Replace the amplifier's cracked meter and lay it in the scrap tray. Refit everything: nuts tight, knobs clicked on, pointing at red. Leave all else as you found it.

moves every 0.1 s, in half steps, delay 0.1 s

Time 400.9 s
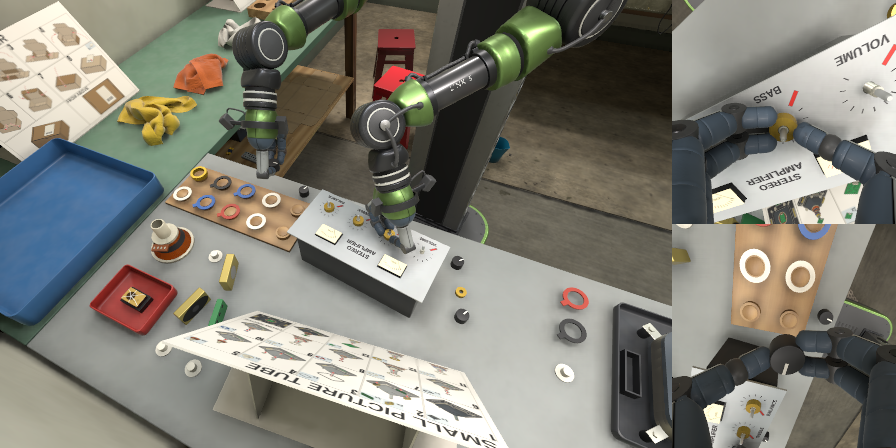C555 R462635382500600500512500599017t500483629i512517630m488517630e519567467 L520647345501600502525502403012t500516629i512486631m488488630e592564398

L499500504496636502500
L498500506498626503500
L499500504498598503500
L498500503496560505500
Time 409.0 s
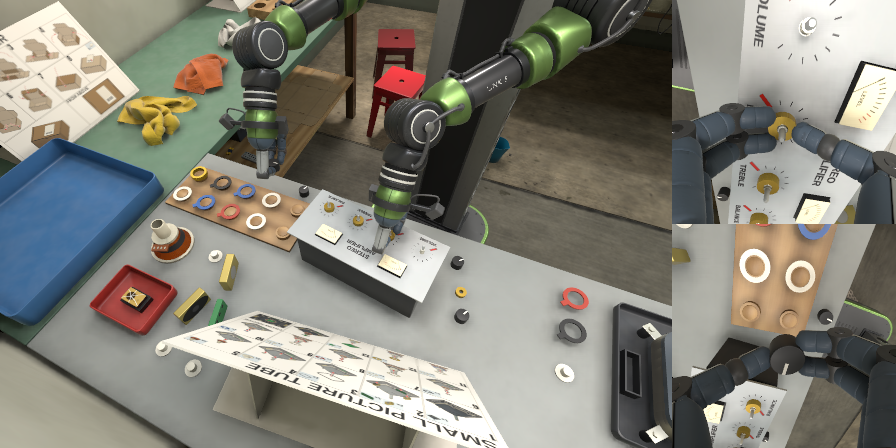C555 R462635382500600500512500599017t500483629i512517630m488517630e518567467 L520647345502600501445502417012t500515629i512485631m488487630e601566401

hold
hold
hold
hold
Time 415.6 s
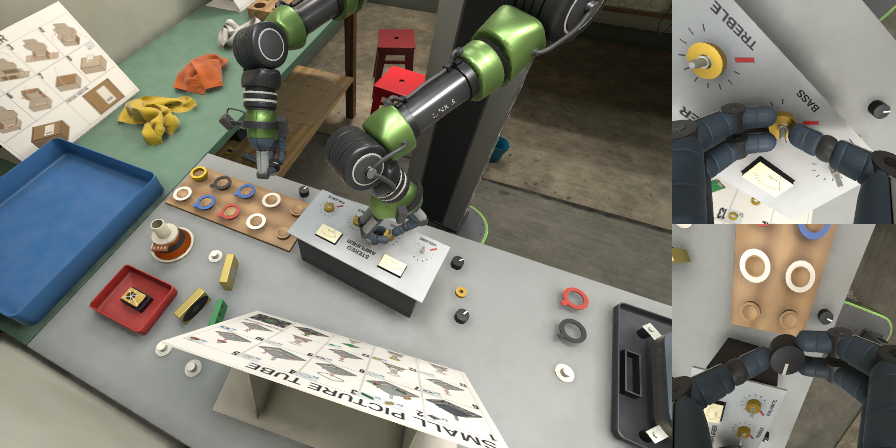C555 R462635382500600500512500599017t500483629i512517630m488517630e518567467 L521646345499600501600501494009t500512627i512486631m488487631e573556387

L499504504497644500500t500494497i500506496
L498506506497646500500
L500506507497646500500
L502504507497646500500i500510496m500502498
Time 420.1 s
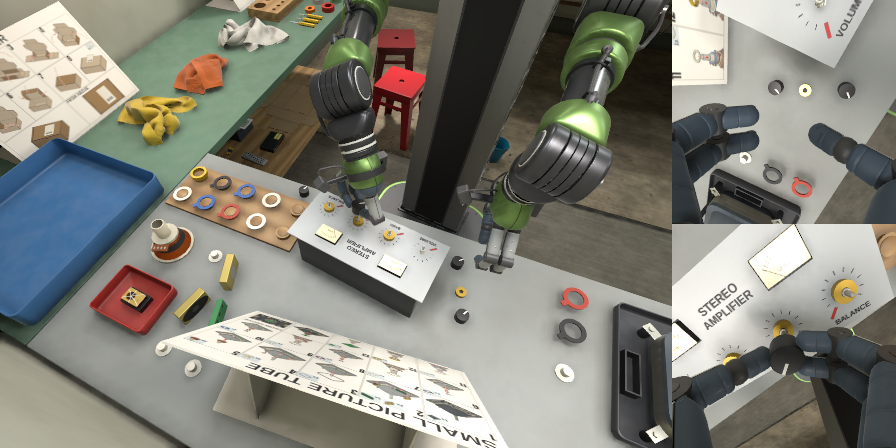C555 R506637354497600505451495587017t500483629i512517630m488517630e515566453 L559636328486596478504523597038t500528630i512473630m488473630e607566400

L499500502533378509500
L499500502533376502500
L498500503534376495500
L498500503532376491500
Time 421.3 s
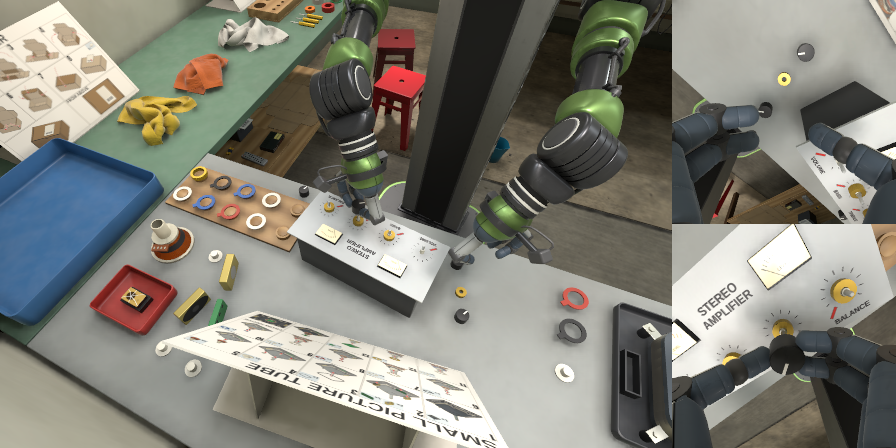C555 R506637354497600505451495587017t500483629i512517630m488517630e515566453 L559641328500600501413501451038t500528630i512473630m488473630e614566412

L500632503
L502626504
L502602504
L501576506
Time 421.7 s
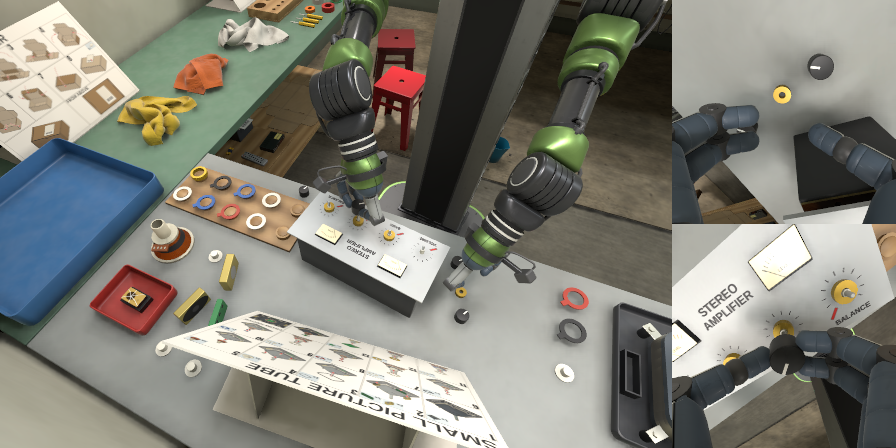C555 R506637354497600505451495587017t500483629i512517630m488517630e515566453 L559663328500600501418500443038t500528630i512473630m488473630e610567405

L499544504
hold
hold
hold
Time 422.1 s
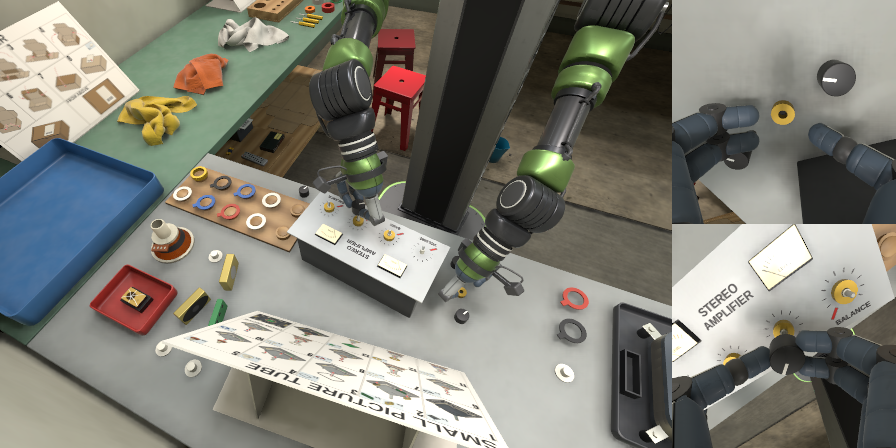C555 R506637354497600505451495587017t500483629i512517630m488517630e515566453 L559670328500600500418500443038t500528630i512473630m488473630e608566402

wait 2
R500512503503494502500 L499512502t500495500i500505500m500505500
R502522504508490503500 L499524502
R502534504509490504500 L499534502t500495500m500505500
R500540503505492504500 L500532503t500495500i500505500m500505500
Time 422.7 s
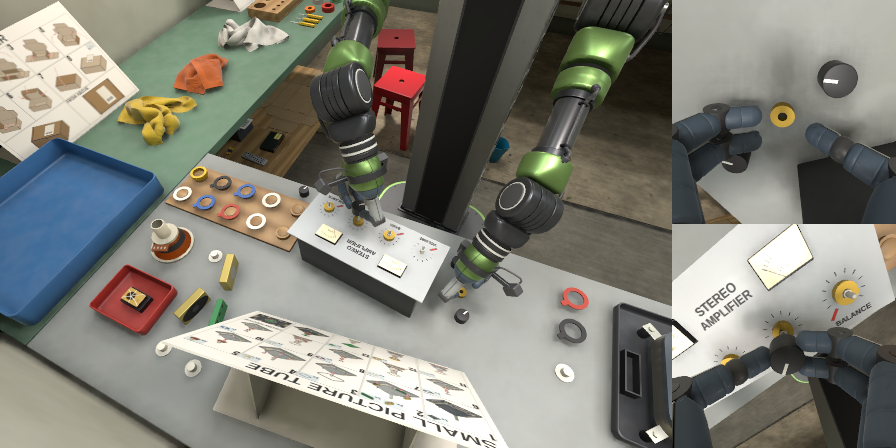C555 R506639354496600507448492585017t500483629i512517630m488517630e515565450 L559672328500600500418500443030t500524630i512477630m488477630e607566400

R499540504 L500522503t500495500m500505500
R498536503 Lt500495500i500505500m500505500
R499530504500500500500 Lt500495500i500505500m500505500
R499528504 Lt500495500i500505500m500505500
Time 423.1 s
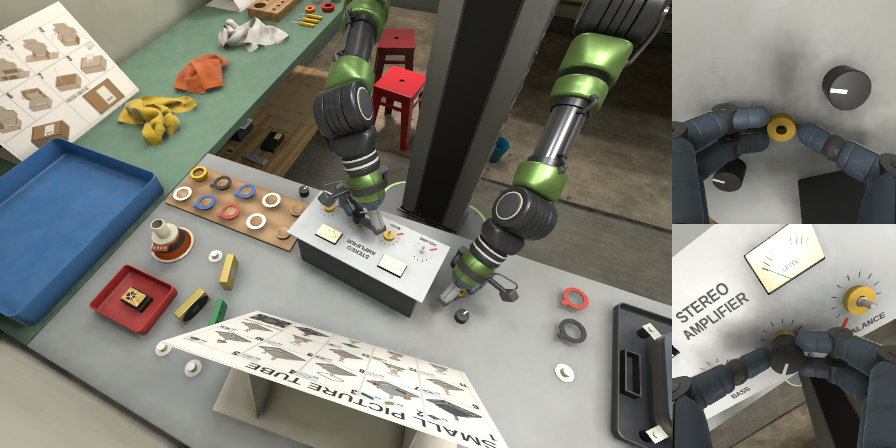C555 R506644354494599508446490584017t500484629i512518630m488517630e514565448 L559676328500600500418500443018t500518630i512482630m488483630e606566398

R499528504 Lt500495500i500505500m500505500
R499524504t500512493i500490497 Lt500499500i500502500m500505500
R499514504 Lt500497498i500502499m500502499
R499504504 Lt500492495i500506497m500505497
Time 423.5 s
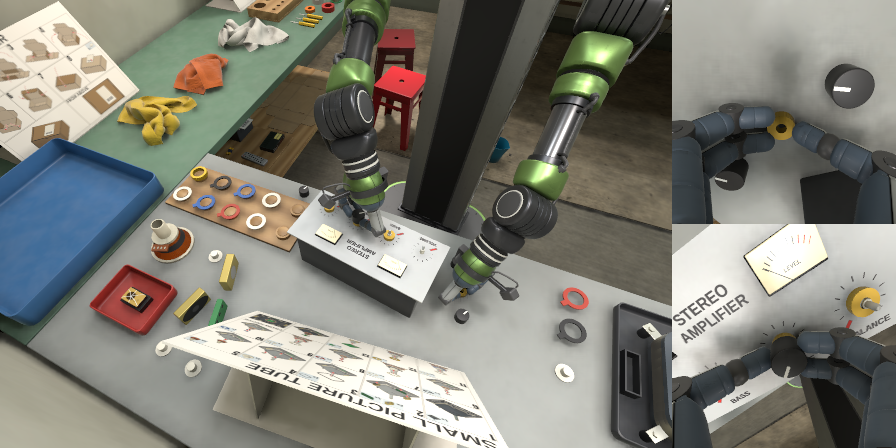C555 R506645354494599508446490584017t500485627i512519629m488518629e514565447 L559676328500600500418500443013t500515630i512485631m488486631e606566398

R498496506 L497494500t500487491i500509495m500509495
R498492506 L499484502t500487491i500510495m500510494
L498466503t500490494i500509495m500509494
R499494504 L499444504t500494498i500510494
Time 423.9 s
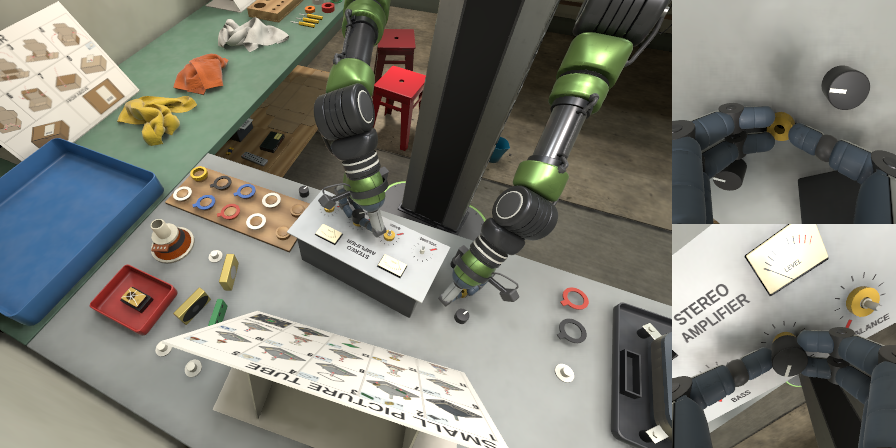C555 R506645354494599509446489584016t500485627i512518630m488518630e514565448 L559675327500600500418500443008t500510625i512484631m488486631e607566400

L499414504t500496500m500510494
L501388506
L500370503t500495499i500511493
L504366498t500493497i500512492m500511493
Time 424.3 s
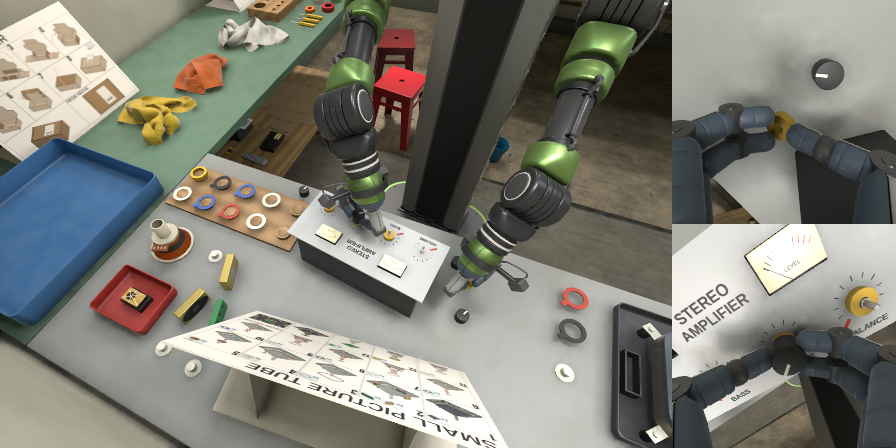C555 R506645354494599509446489584016t500484628i512518631m488517631e514565448 L559660327500600500418500443008t500511626i512484631m488486631e612567409

L513374480500502500500
L523390462500504500500
L529422451500506500500t500494498
L526450455
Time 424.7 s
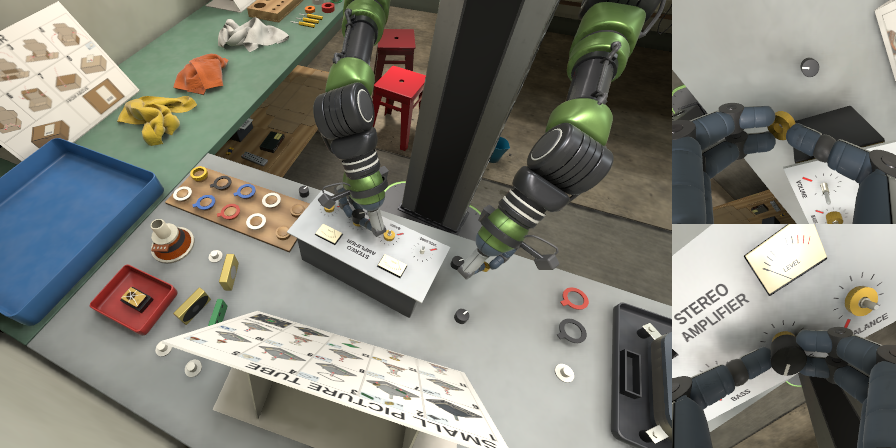C555 R506645354494599509446489584016t500484628i512518631m488517631e514565448 L561639323499600500417499444008t500510626i512484631m488486631e613567411

L519478472500504497500t500496499m500510493
Lt500498501i500510493m500508494
L503498500
hold
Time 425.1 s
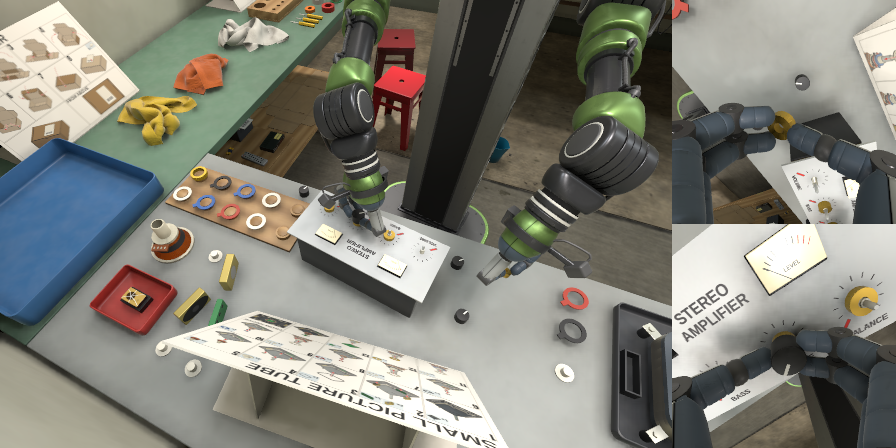C555 R506645354494599509446489584016t500484628i512518631m488517631e514565449 L564635318500600500416500446009t500512628i512485631m488487631e612567409

L498500503500500500500i500509494
hold
Rt500506497i500494497m500494497 Li500508495m500506496
R499496504500502500500t500499500i500499500m500499500 L499500504t500497499i500507495m500505496
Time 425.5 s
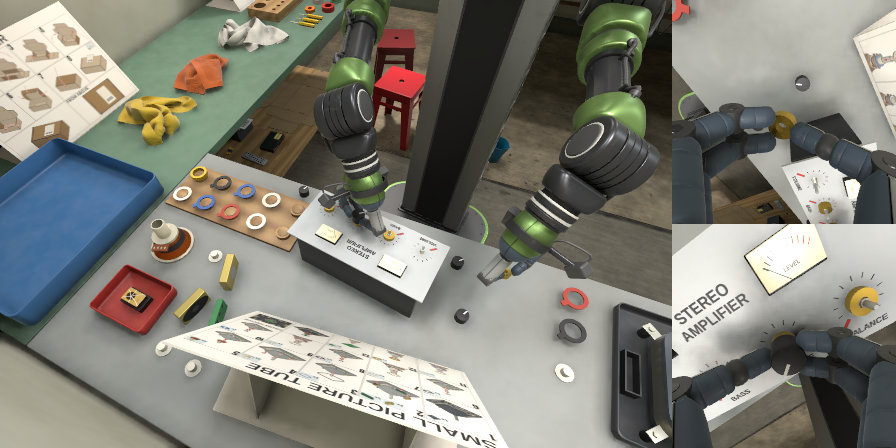C555 R506645354494599509446489584016t500484628i512518631m488517631e514565448 L564635318500600500416500446011t500514629i512485630m488487630e612567409

Rt500499500i500502500m500502500
Rt500498499i500503500m500503500 Li500506496m500504497
R499488504t500497499i500504500m500505500 L492502507i500505497
R499470504498498499500t500492500i500508500m500508500 L478502516500502500500m500503498
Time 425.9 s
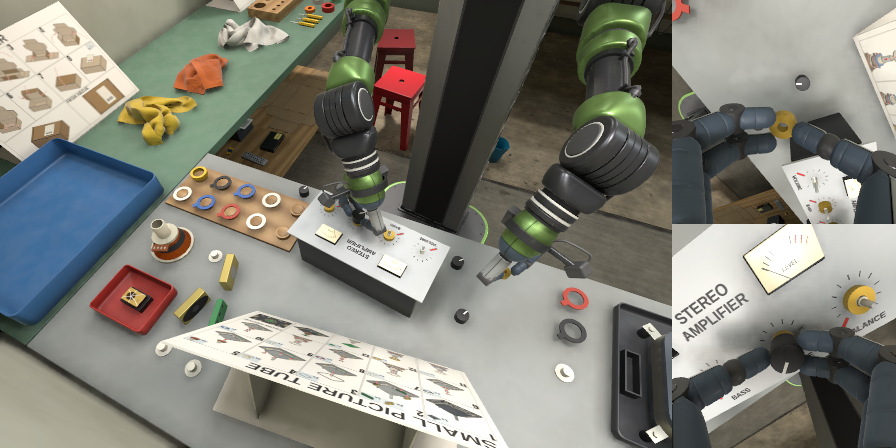C555 R506644354494599509447489584022t500481628i512520631m488519631e514565449 L564635318500600500416500446012t500515630i512485630m488487629e612567409

R487458520498494499500t500488501i500510500m500510500 L457502528500504500500
R467460548498486499500t500491501 L436502542500506500500
R446474579498476499500 L419504552500508500500
R432490601497470498500 L407504561500508500500
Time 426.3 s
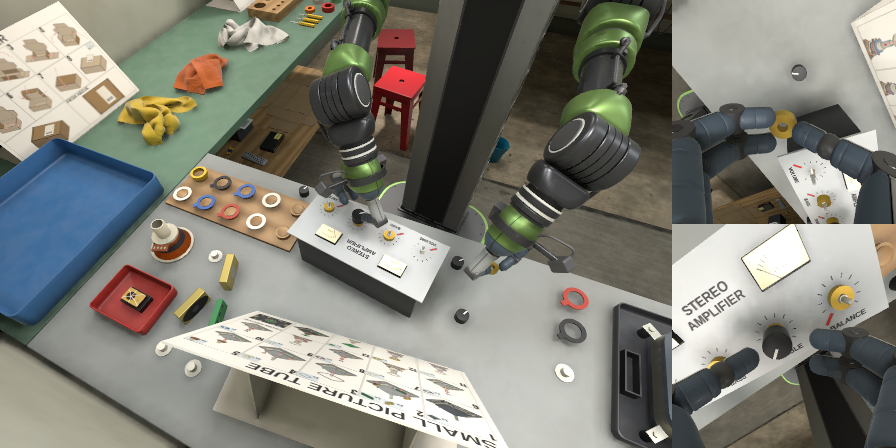C555 R503638358494600508443490582042t500470629i512529631m488529631e515566455 L557635322500600500415500448012t500515630i512485630m488487630e612567409

R425500611498468496500 L405504561500508500500
R424504613498468496500 L409502559499508502500
R424506613500468497500 L423502550499508502500t500494497m500504498
R424510613498466499500 L441502539i500506497
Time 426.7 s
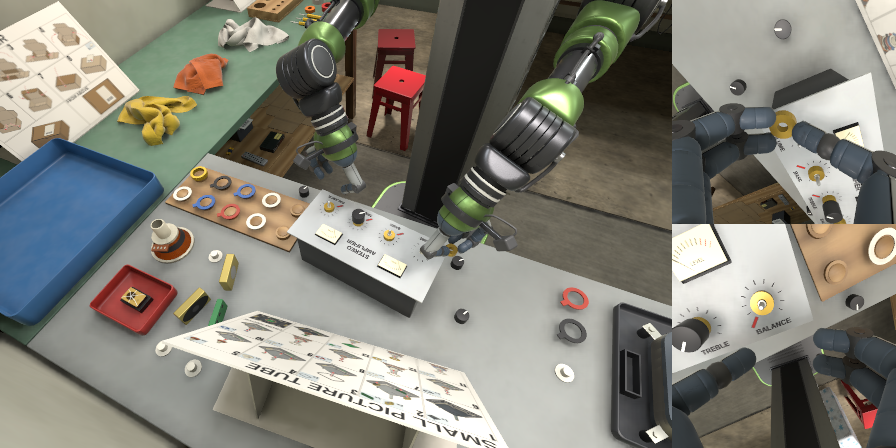C555 R491637376495600505429493570044t500469629i512530631m488530631e518567466 L541636332501600500412500452012t500515630i512485630m488487630e612567408

R427524608498468499500 L461502526
R431548596498472499500 L479502514502502501500
R441580576500480500500
R455606551
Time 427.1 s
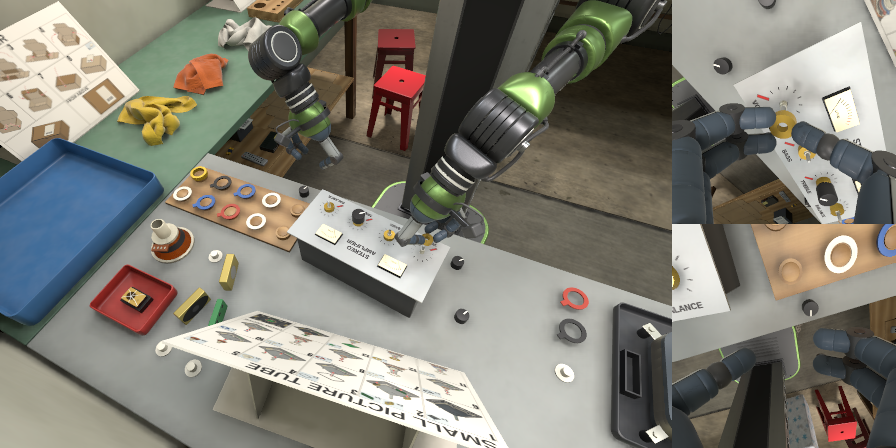C555 R479641393496600502417495556044t500469629i512530631m488530631e520567469 L535636336500600500411500454011t500515630i512485630m488487630e611567407

R467620531502494501500
R478622519
R485606514
R491584508
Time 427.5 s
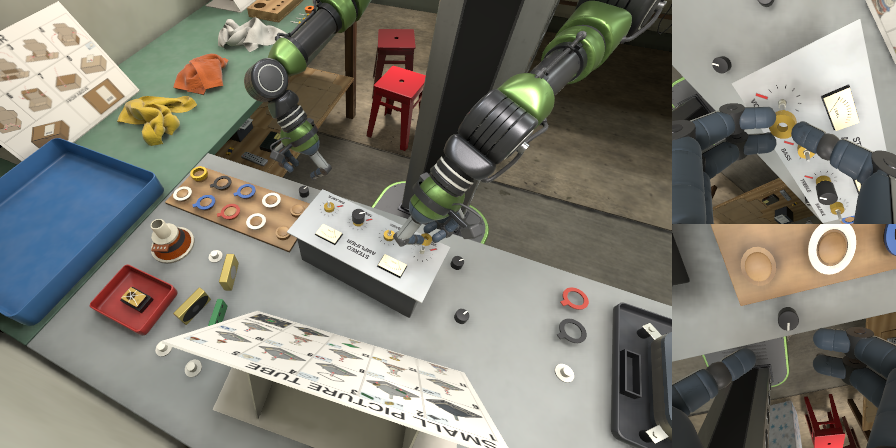C555 R474661399496600503415495553044t500469629i512530631m488530631e514567462 L535636336500600500411500454011t500515630i512485630m488487630e611567407

R496554505
R499530504
hold
hold
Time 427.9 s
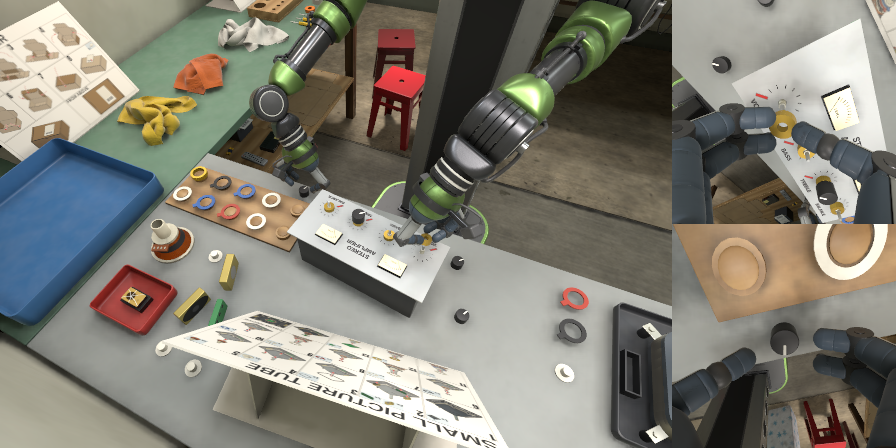C555 R473670399495600503415495553044t500469629i512530631m488530631e511566460 L535636336500600500411500454011t500515630i512485630m488487630e611567407

hold
R499514502t500504500i500495499m500495499 L499518504t500493496i500507496
R499526502 L499536504t500489493i500510494m500508496
R499534502t500505501i500495500m500495500 L501548506t500488493
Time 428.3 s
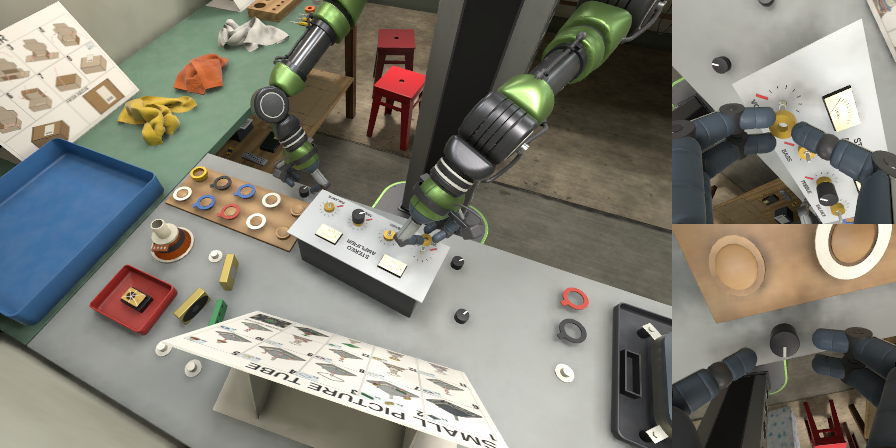C555 R473672399495600503415495553038t500472629i512527631m488527630e510566459 L535638336500600500411500454005t500511627i512488628m488489629e610567406

R499532502t500505500i500495500m500495500 L500544503t500489494i500507498m500508497
R499522502t500505500i500495500m500495500 L500536503i500504501m500505499
Rt500505500i500495500m500495500 L500526503498506499500t500502506i500499505m500500504
Rt500505500i500495500m500495500 L502520504498514499500i500500504m500500504
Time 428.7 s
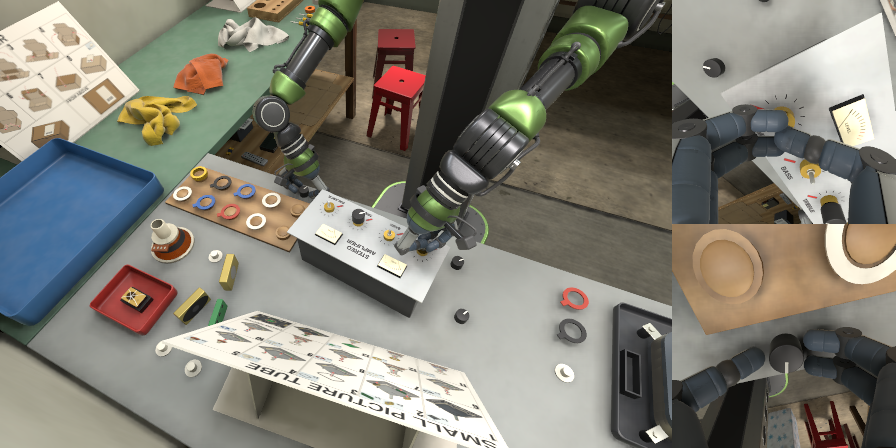C555 R473676399495600503415495553026t500478629i512522631m488521630e508566456 L535644336500600500411500454000t500501622i512494627m488495627e609567405

R499500502t500505500i500495500m500495500 L502500504500498500500t500504508i500501504m500501504
Rt500505500i500495500m500495500 Lt500506506i500499501m500499501
Rt500501500i500499500m500495500 Lt500500502i500504498m500504498
Rt500501499i500499499m500500499 Lt500495498i500508495m500508495
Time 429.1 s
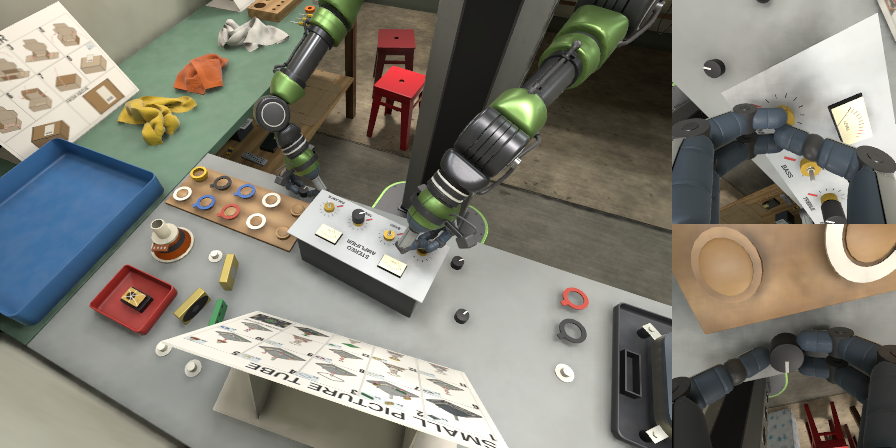C555 R473676399495600503415495553019t500482630i512518631m488517631e508566456 L535643336499600500411499454000t500501624i512494630m488494630e610567406

Rt500503498i500498499m500500499 Lt500493497i500509495m500509495
R500492503t500508495i500495497m500496497 L500506503500502500500t500496498i500506496m500506496
R500470503t500512493i500491496m500492496 Lt500506502i500497499m500497499
R503440502t500513492i500489494m500490495 Lt500519505i500486502m500485502
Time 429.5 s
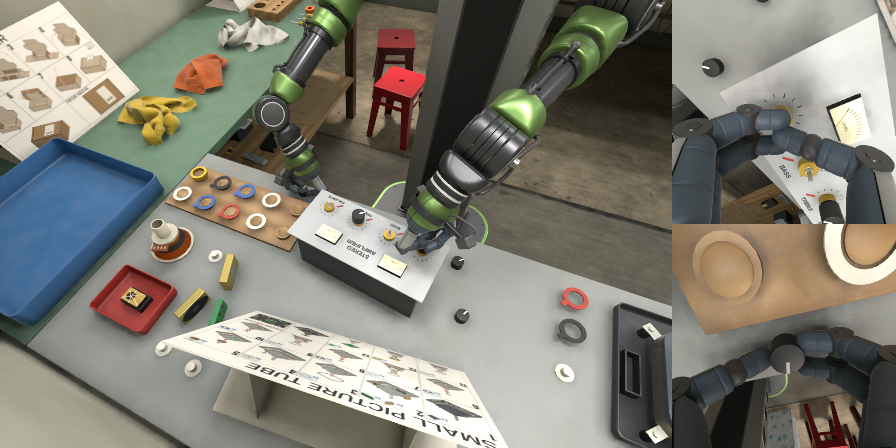C555 R473674399495600503415495553016t500484628i512518630m488517630e509566457 L535643336499600500411499454000t500501623i512496628m488496628e610567406

R507408498t500511494i500489495 L502504504t500521505i500483502m500480502
R511386496 Lt500523506i500484502m500484502
R515372494t500510495 Lt500511502i500491501m500492501
R520370487500504500500m500489495 Lt500504501i500496500
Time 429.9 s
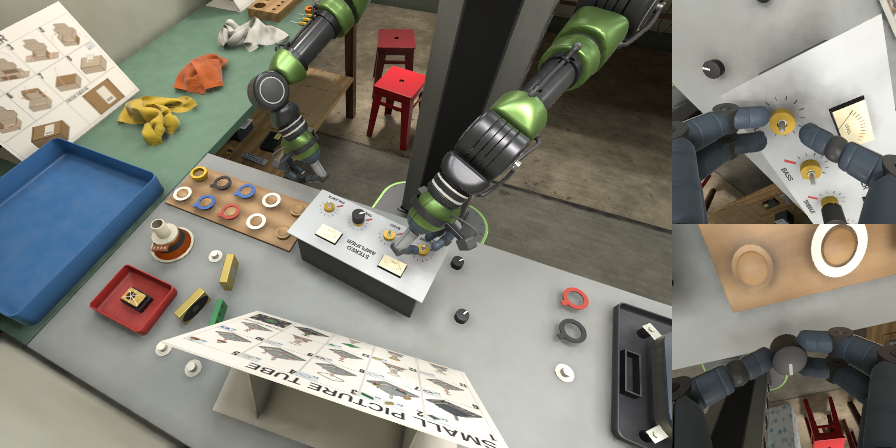C555 R474657398495600502415495553016t500485627i512518630m488517630e517567465 L535643336499600500411499454029t500524629i512478631m488478631e610567406

R525376473500512500500
R531398455501524498500 L498500503
R533434439501536498500
R534468428500544497500
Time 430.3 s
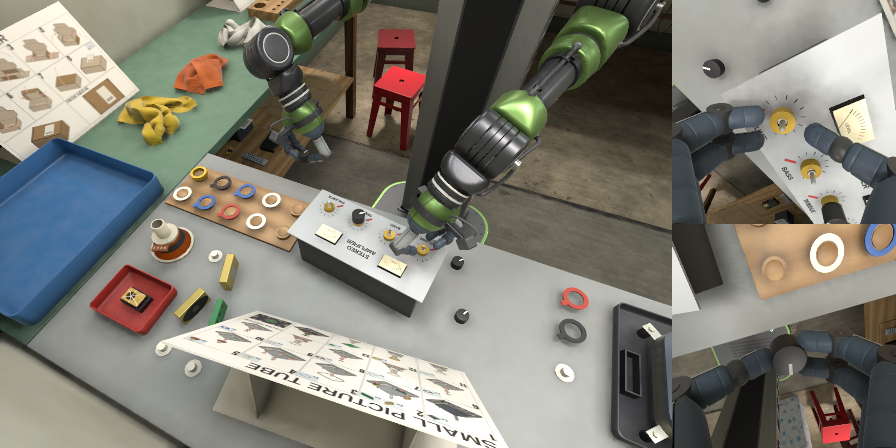C555 R479638391495600504422494562016t500485627i512518630m488517630e520567469 L535643336499600500411499454030t500524630i512477630m488477631e610567406

R533490422498546499500
R534498423498548499500
R534500423498548499500 L499500504500498500500
R534500423497548500500
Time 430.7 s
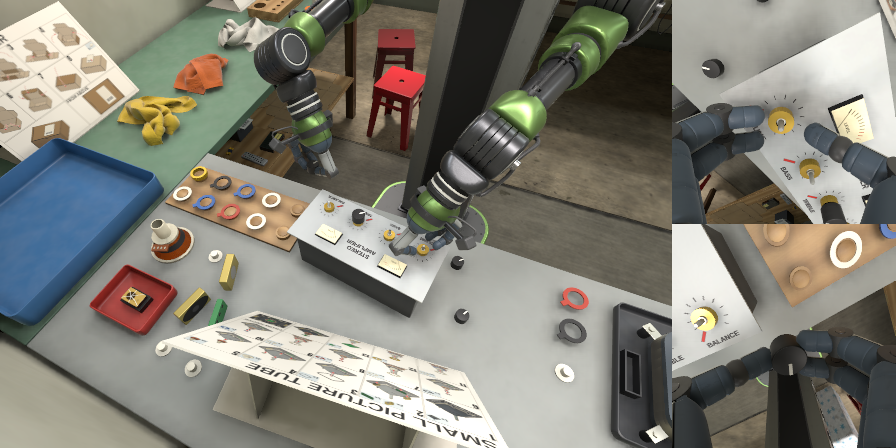C555 R485637378497600505442494581016t500485627i512518630m488517630e518567466 L535643336499600500411499454030t500524630i512477630m488477631e610567406

R532500427497546500500t500509496i500488494
R531502435497540500500
R523500450498532499500
R515502466498522499500
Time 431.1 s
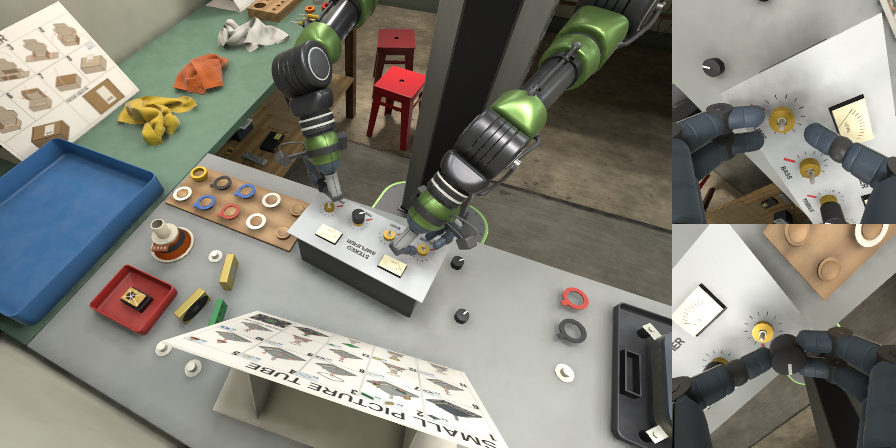C555 R490637366498600505463494593016t500484628i512518630m488517630e516566461 L535643336499600500411499454030t500524630i512477630m488477631e610567406

hold
hold
hold
hold
hold
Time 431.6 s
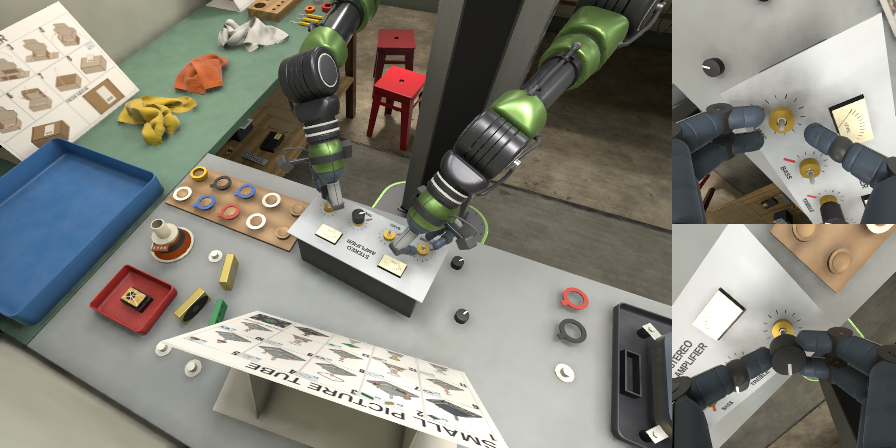C555 R491637364499600505468495595016t500484628i512518630m488517630e515566460 L535643336499600500411499454030t500524630i512477630m488477631e610567406

L500512503t500497500i500503500m500504500
L502520501t500495500i500505500m500505500
L502520501501502498500t500495500m500505500
L499510502501504498500t500495500i500505500m500505500
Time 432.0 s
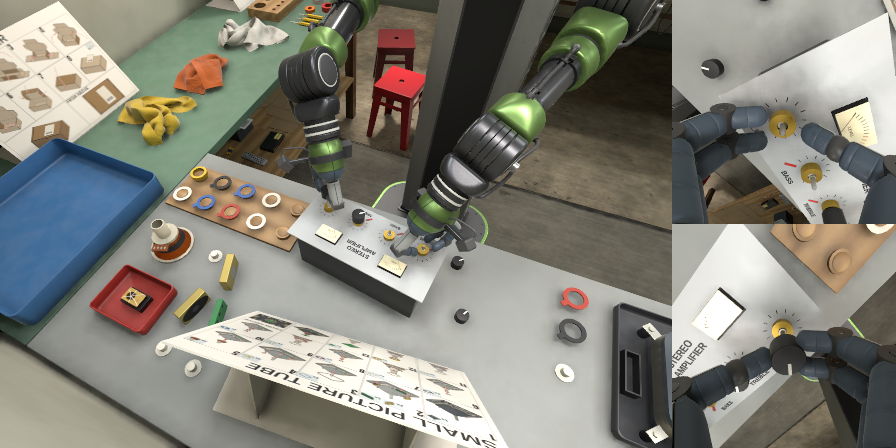C555 R491637364498600505468495595016t500484628i512518630m488517630e515566460 L535646336500600500411500454022t500520630i512481630m488481631e609567405

L498502503498506499500t500495500i500505500m500505500
R500500503 L498500503498506499500t500495500i500505500m500505500
L499500504500506500500t500495500i500505500m500505500
L499502504500506500500t500500499i500502500m500500499
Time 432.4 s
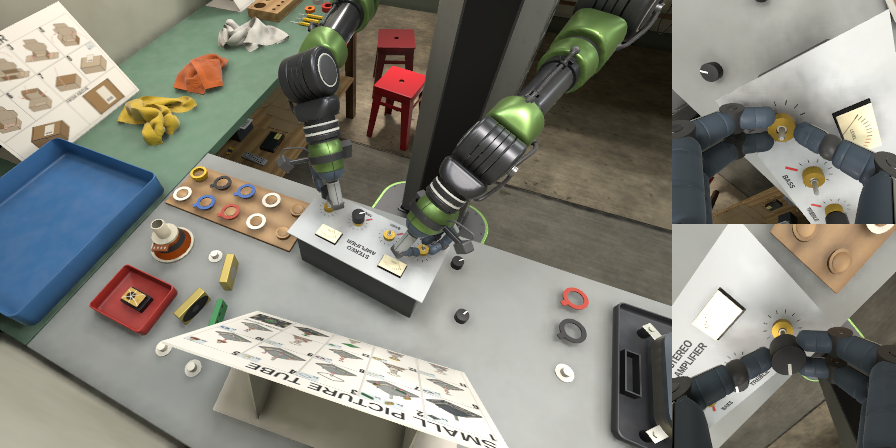C555 R491637364499600505468495595016t500484628i512518630m488517630e515566460 L535646336500600500410500457013t500516630i512486631m488485632e609567405

L500502503500506500500t500497498i500501499m500503498
L500502503500510500500t500495496i500503498m500504497
L499502504500528500500
Rt500509496i500488493m500489493 L499502504500552500500
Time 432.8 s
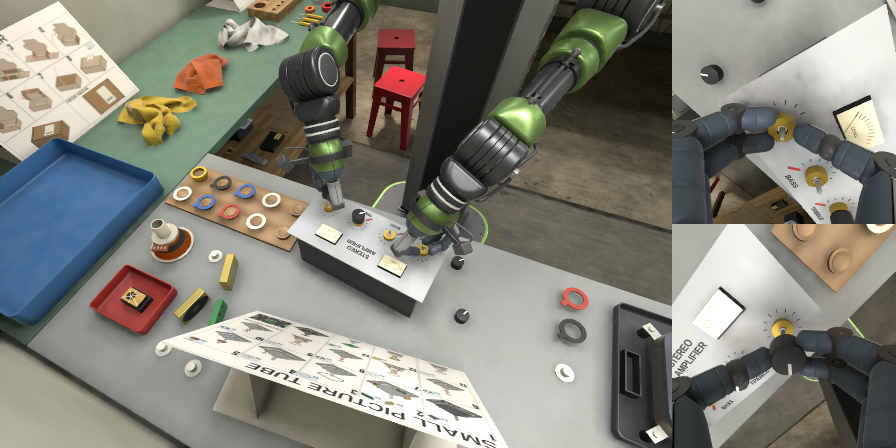C555 R491637364499600505468495595016t500484628i512518630m488517630e515566460 L535646336500600500407500463012t500515629i512486631m488486631e609567404

L499502504500584500500t500495498i500504498m500504498
L499502504500610500500i500503498
L499500504500626500500i500504498
L499500504502634501500m500505498
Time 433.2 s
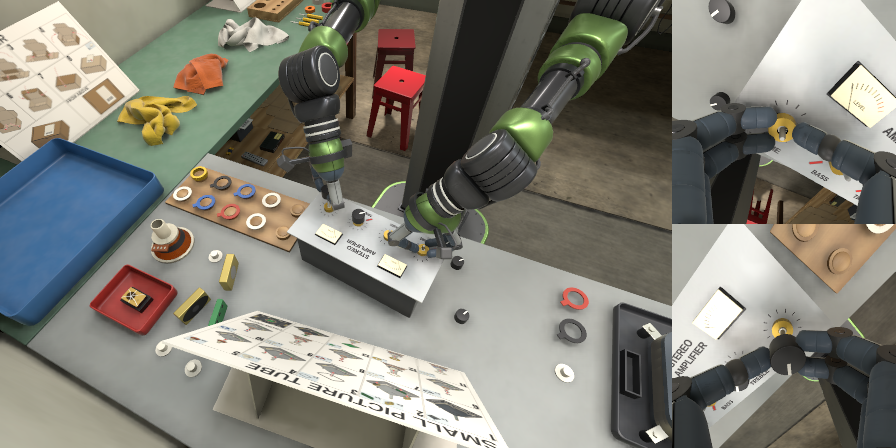C555 R491637364498600505468495595016t500484628i512517630m488516630e515566460 L535646336501600500402501518012t500515629i512486630m488486630e604566399

L500500503502634501500t500494497i500505497
L500500503502636501500
L500500503502634501500
L500500503501634498500
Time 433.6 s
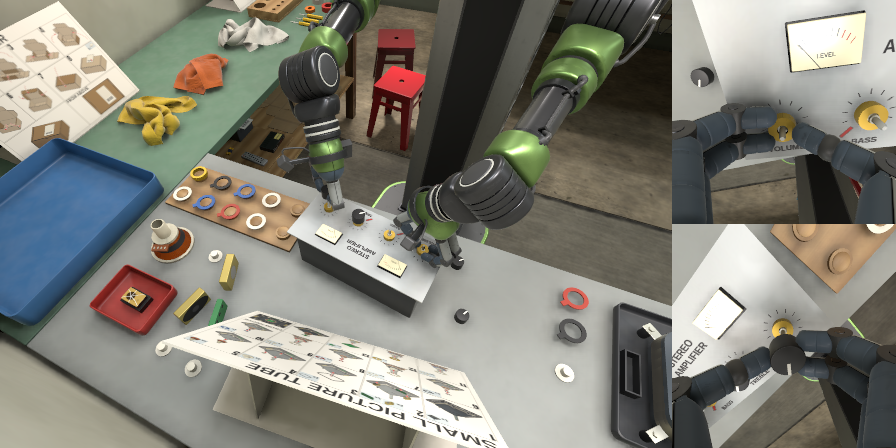C555 R491637364498600505468495595016t500484628i512517630m488516630e515566460 L535646336500600499444500583012t500515628i512486630m488486631e596564388

L500500503501634498500
L500500503501636498500
L500500503501636498500
L500500503501634498500
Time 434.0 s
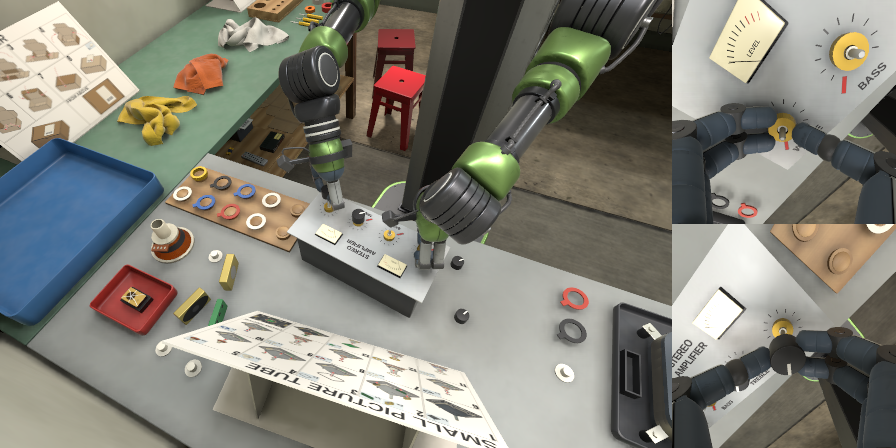C555 R491637364498600505468495595016t500484628i512517630m488516630e515566460 L535646336499600500519500598012t500515628i512486630m488486631e587560381

L500500503500634500500
L502500501498634499500
L502500501498636499500
L500500500498636499500
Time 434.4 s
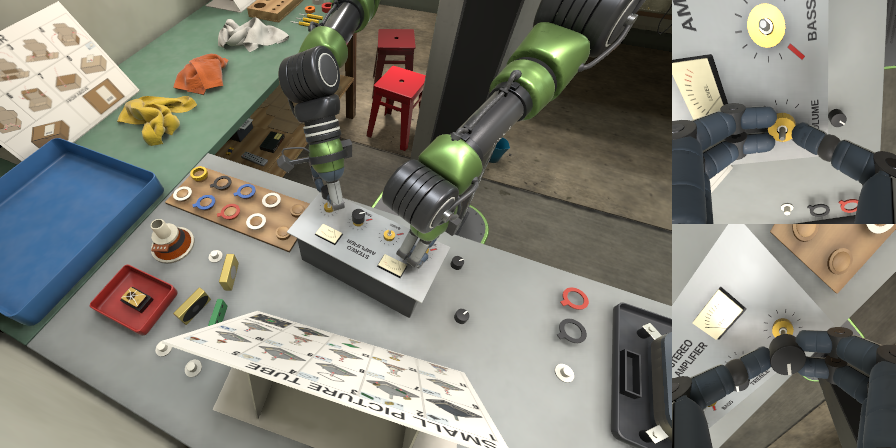C555 R491637364499600505468495595016t500484628i512517630m488516630e515566460 L536646336499600500583500556012t500515628i512486630m488486631e582558381

L499500502498636499500
Rt500509497 L499500502498636499500
L499500502498636499500
L499502502498634499500
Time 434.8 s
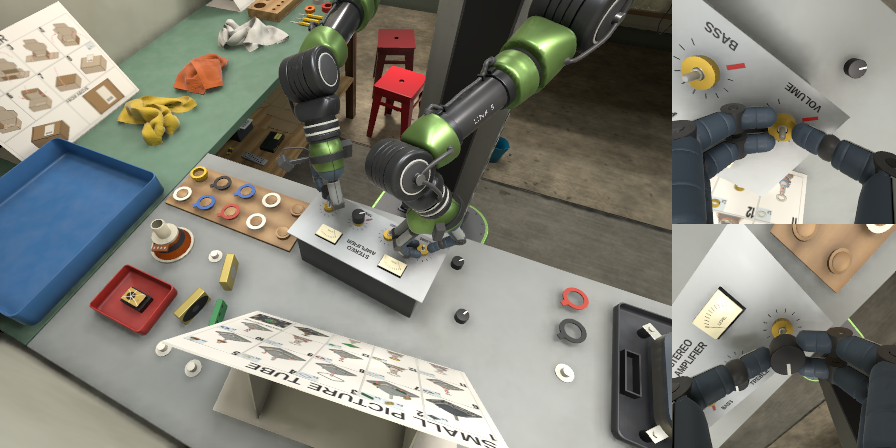C555 R491636364498600505468495595016t500483629i512517630m488516630e515566460 L536646336500600501598501480012t500515628i512486630m488486631e585561388

L499502502498634499500
L499502502498634499500t500495499i500506497m500505497
L499502502500636500500
L499502502499636502500
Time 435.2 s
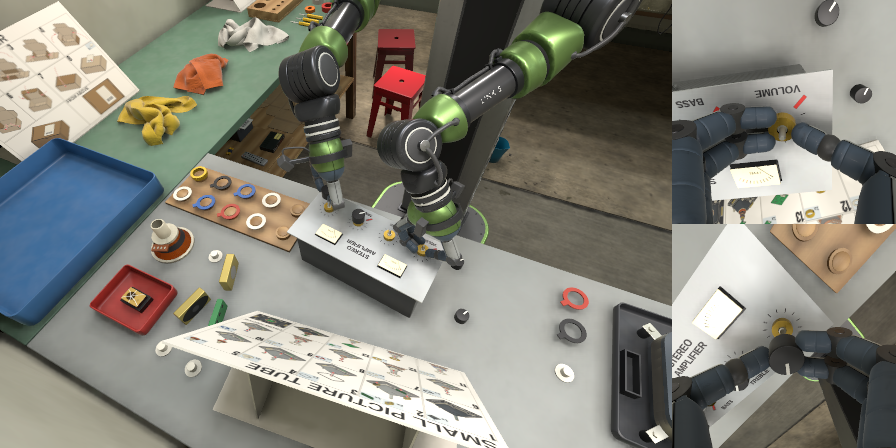C555 R491636364499600505468495595017t500483629i512517630m488516630e515566460 L535646336500600501555501416012t500515629i512486630m488486631e595565397

L498502503499634502500
L498502503499632502500
L499502504499624502500
L499502504499618502500
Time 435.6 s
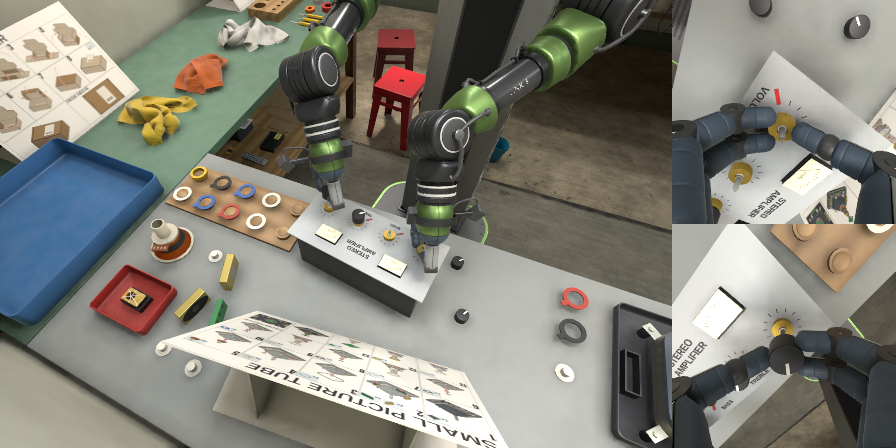C555 R491637364499600505468495595017t500483629i512517630m488516630e515566460 L535646336501600501480501402012t500515629i512486630m488486631e605566403

L499502504499592502500
L499502502499556502500
hold
Lt500496499i500505497
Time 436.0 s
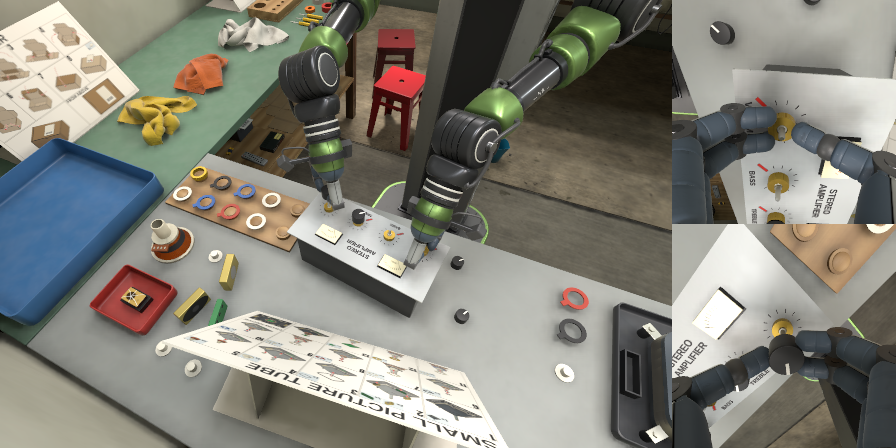C555 R491636364499600505468495595017t500483629i512517630m488516630e515566460 L535646336501600500443500418012t500514629i512486631m488486631e609567405

L500502503t500496498i500506496
Lm500506496
R499502502 Lt500497498i500505497m500505497
R499508502504506501500 L500502503502496501500t500499499i500502499m500502499
R500514503508510503500 L500502503502490501500t500501500i500499500m500499500
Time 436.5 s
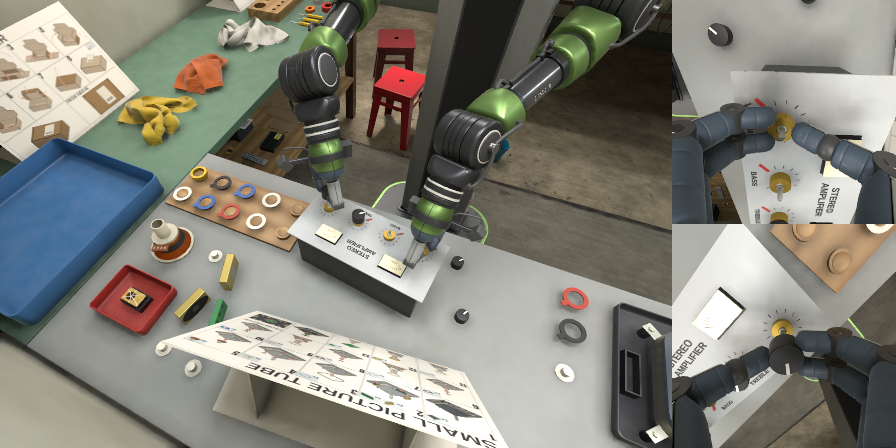C555 R491637364499600505469494595017t500483629i512517630m488516630e515566460 L535646336500600500442500418012t500515629i512486630m488486631e609567405

R502518501512514504500 L500502503503460500500t500502500i500497500m500497500
R502520501512514504500 L500502503501428498500t500503500i500496500m500496500
R500524500512512504500 L499502504500400500500t500504500i500495500m500495500
R499532502 L499502504498380499500t500506500i500496500m500495500
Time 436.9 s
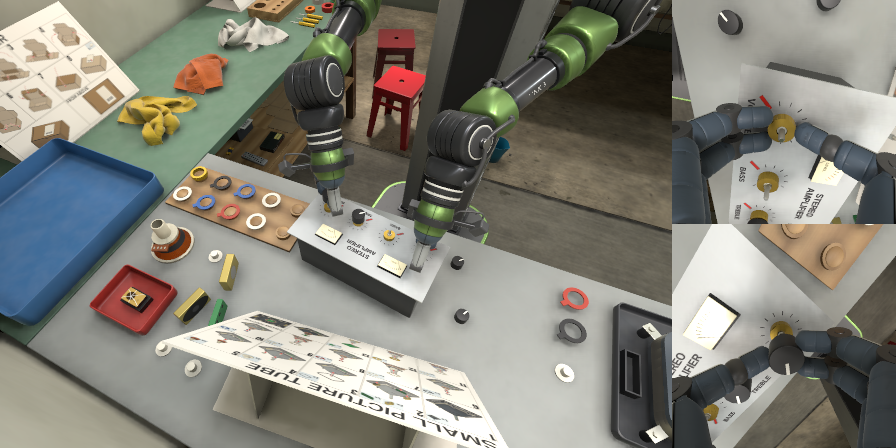C555 R491640364497599513476487596017t500483629i512517630m488516630e514566456 L536646336500600501472501404019t500518629i512482630m488482631e607566404

R500536503 L499500502498368499500t500506500
R499534504 L499498502498362499500t500503500
R500530503 L499498502498360499500
R500528503 L500500503500360497500t500499500
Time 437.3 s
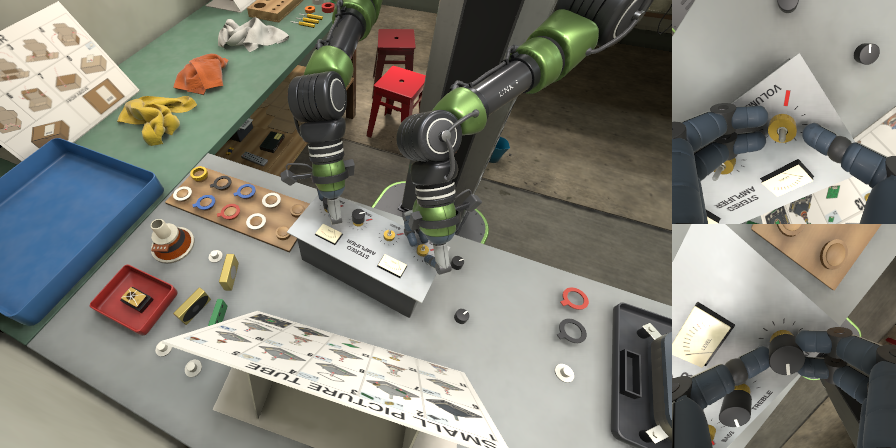C555 R491645364497599514478485596016t500484629i512517630m488517629e514566455 L536646336499600500548501412027t500523629i512479631m488479631e597565398

R500530503 L500500503500360497500
Rt500512493i500490496m500490497 L499500502501360498500
R500518503 L498500503501360498500
R499502504 L498500503504360498500
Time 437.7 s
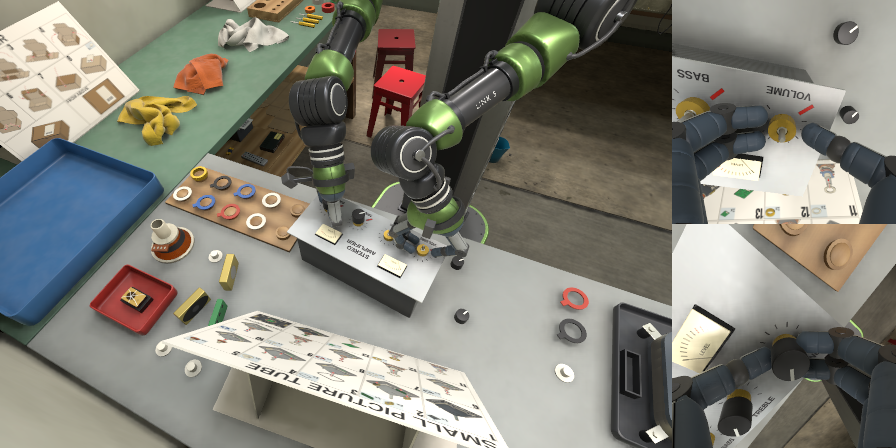C555 R491646363496599514478486596015t500485627i512518629m488517628e514566454 L536646336499600499597501475026t500522629i512479631m488478631e585561389

R500494507 L499500504504360498500
R500488507 L499500504503360500500
R499488504 L499500504503360500500
L501498506502360501500
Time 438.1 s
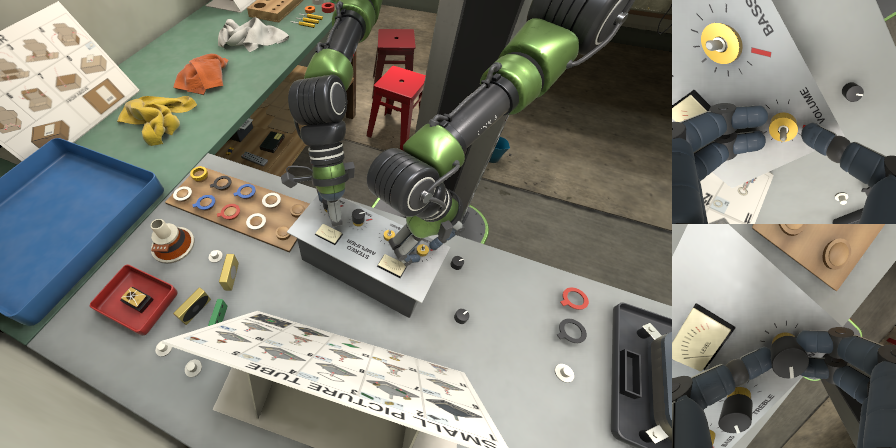C555 R491645363497599514478485596015t500484628i512518630m488516630e514566455 L535647336500600499584500554026t500522629i512479631m488478631e581558381

L501498506502360501500
R500492503 L500498507502360501500
L498500506502360501500
L499500504502360501500
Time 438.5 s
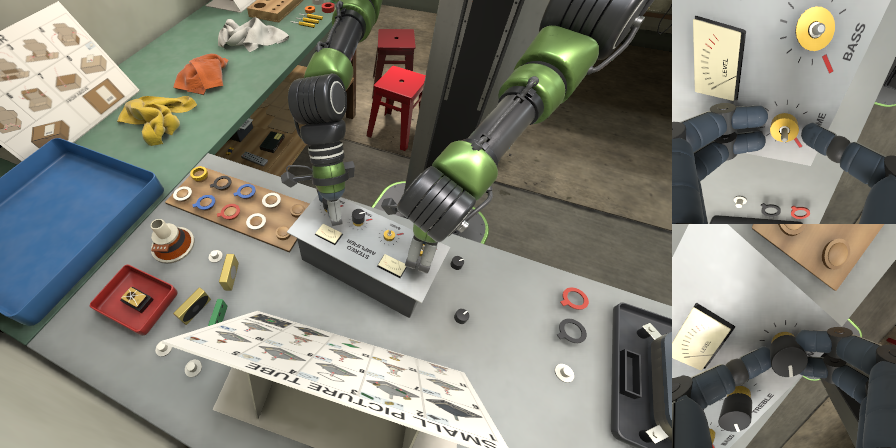C555 R491645363497599514478485596015t500484628i512517631m488516631e514566455 L535646336501600500519500598026t500522629i512479631m488478631e587560381

L499500504500360500500
L499500504499360502500
L499500504499362502500
L500500503499360502500
